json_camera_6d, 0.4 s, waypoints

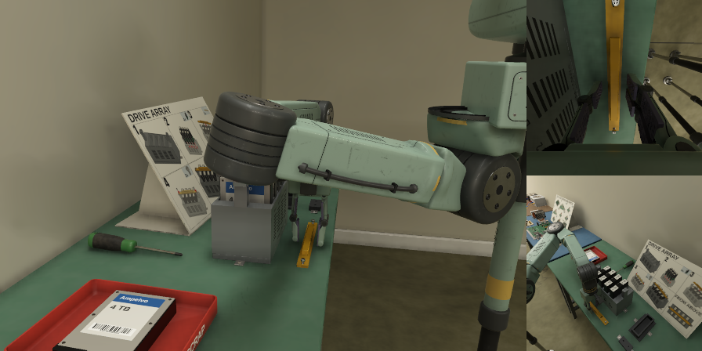R 96 122 914, -1 96 27, 98 6 -19, 40. Base. Camera 385, 1 -96 -27
{"arm": {"position": [0.096, 0.122, 0.914], "rotation": [0.197, -0.264, 0.944, 0.980, 0.059, -0.188], "gripper": 0.040}, "base": [0.000, 0.000, 0.000]}

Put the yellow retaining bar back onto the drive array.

{"arm": {"position": [0.096, 0.122, 0.914], "rotation": [0.197, -0.263, 0.944, 0.980, 0.059, -0.189], "gripper": 0.001}, "base": [0.000, 0.000, 0.000]}
